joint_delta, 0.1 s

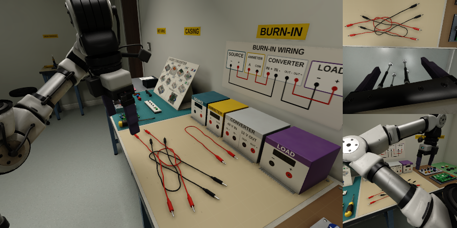R joints -31 114 51 122 55 108 -102, 492 -190 272, 12 1 -99, -1 -100 -1, 110. Torso joints 578. Base. Camera 336 -559 466, 58 69 -43, 76 -65 -2

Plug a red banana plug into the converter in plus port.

R502499505498503499502500 B507495500
